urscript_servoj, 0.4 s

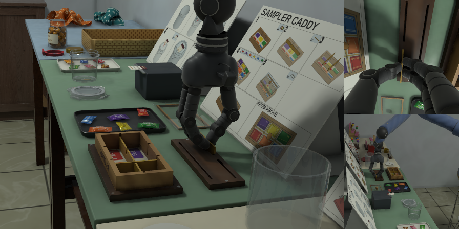R joints 110 23 -125 94 -61 15 -38, 830 -107 34, 3 2 -100, -95 -32 -3, 0, tips 0 -10 176, 15 10 177, -15 10 178. Torso joints 599. Camera 735 -1021 390, 2 95 -32, 100 0 6
servoj([1.9279, 0.3980, -2.1735, 1.6471, -1.0643, 0.2660, -0.6660])
rq_move(255)
set_thumb([0.000, -0.010, 0.176])
set_index([0.015, 0.010, 0.177])
set_middle([-0.015, 0.010, 0.178])
set_torso([0.599])

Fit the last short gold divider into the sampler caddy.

servoj([1.9405, 0.4018, -2.1660, 1.6523, -1.0747, 0.2748, -0.6612])
set_thumb([0.000, 0.009, 0.166])
set_index([0.015, -0.006, 0.170])
set_middle([-0.015, -0.006, 0.170])
